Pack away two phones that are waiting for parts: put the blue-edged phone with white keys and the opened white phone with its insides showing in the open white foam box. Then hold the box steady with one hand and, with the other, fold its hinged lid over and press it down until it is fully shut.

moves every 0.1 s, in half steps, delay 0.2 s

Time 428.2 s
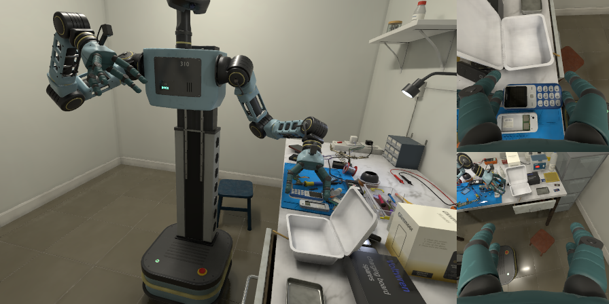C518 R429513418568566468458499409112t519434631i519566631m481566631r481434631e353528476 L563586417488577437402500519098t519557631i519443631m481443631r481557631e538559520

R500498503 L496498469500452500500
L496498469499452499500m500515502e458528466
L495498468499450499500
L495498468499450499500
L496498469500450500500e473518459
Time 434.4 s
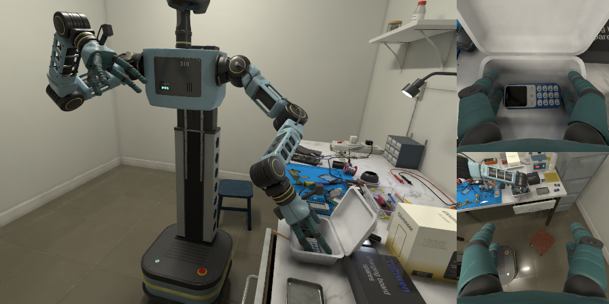C518 R429513418568566468458499409112t519434631i519566631m481566631r481434631e353528476 L562601385564576491486500401108t519562631i519439631m481439631r481560632e555537459

L502422510t500487500i500513500m500511499r500489499e531450496
L507412522m500511500
L518434552501502501500t500488500i500512500m500512500r500488500
L531464584501504501500t500488500i500512500m500512500r500488500
L542494610t500488500i500512500m500512500r500487500
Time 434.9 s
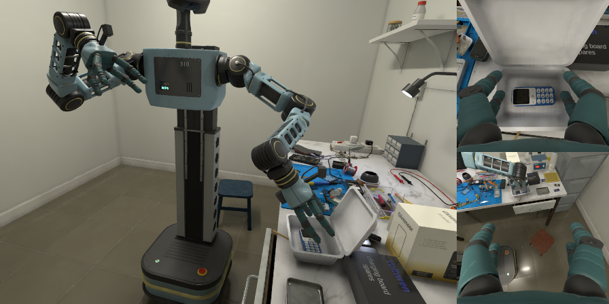C518 R429513418568566468458499409112t519434631i519566631m481566631r481434631e353528476 L562586387564576490485499401086t519551631i519449631m481447631r481552631e563527460

L546506621500506500500t500490500i500511500m500512500r500488500
L544512623500506500500t500495500i500505500m500505500r500495500
L543512624501506501500t500497500i500504500m500505500r500496500
L543514624503504500500t500496500i500505500m500505500r500495500
L543512624503504500500t500499500i500502500m500502500r500498500
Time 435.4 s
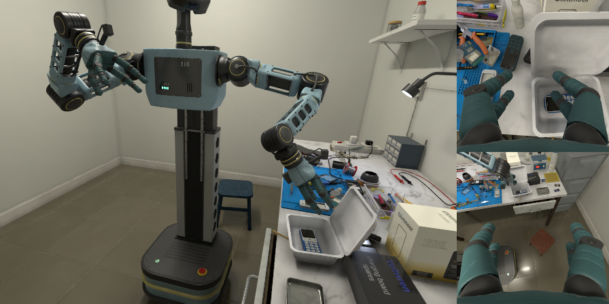C518 R429513418568566468458499409112t519434631i519566631m481566631r481434631e353528476 L572586412563576486480499402059t519537631i519462631m481461631r481538631e575504473

L538512612501504501500m500502500
L533508594501504501500
L521506563
hold
hold
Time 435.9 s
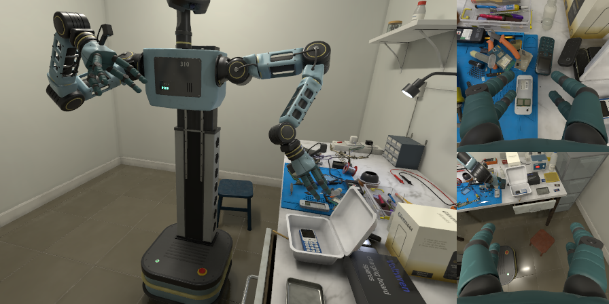C518 R429513418568566468458499409112t519434631i519566631m481566631r481434631e353528476 L580588433563576485477499403055t519536631i519464631m481464631r481536631e574485478

hold
hold
hold
L500522500
L501546499
L501560499500502500500
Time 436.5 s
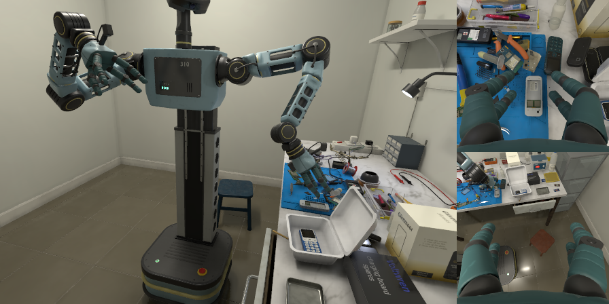C518 R429513418568566468458499409112t519434631i519566631m481566631r481434631e353528476 L581589435563576485477500403055t519536631i519464631m481464631r481536631e574485478

L499556499
L497546500
L497536503
L497524503
hold
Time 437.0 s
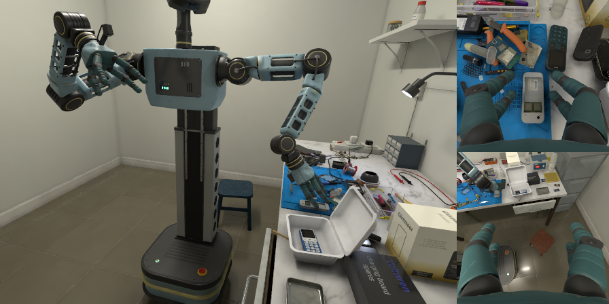C518 R429513418568566468458499409112t519434631i519566631m481566631r481434631e353528476 L581600434563577485476500403055t519536631i519464631m481464631r481536631e575496476

hold
Lt500494500i500506500m500506500r500494500
Lt500498500i500504500m500504500r500496500
Lt500489498i500517497m500517497r500483497
Lt500480495i500530491m500531491r500470491
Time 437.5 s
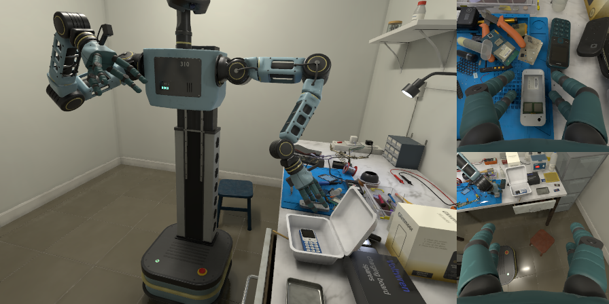C518 R429513418568566468458499409112t519434631i519566631m481566631r481434631e353528476 L581603434563576485476500403051t519534631i519466631m481465631r481534631e575498476

Lt500473491i500539484m500539484r500460484
Lt500479492i500530486m500535484
Lt500509504i500485506m500502501r500498501
Lt500514506
Lt500513506r500498501
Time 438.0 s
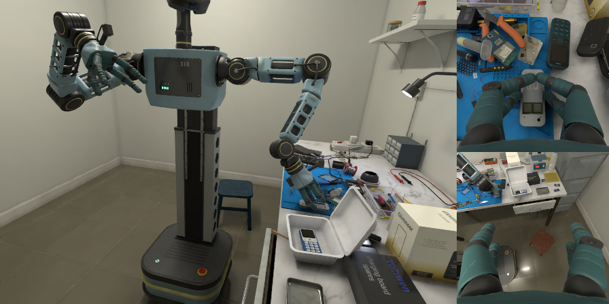C518 R429513418568566468458499409112t519434631i519566631m481566631r481434631e353528476 L581603434563577485476500403000t519510625i519499621m481474630r481526630e575498476

Lm500504500
Lm500505500r500495500
hold
Lm500506500r500494500
L501492501m500507499
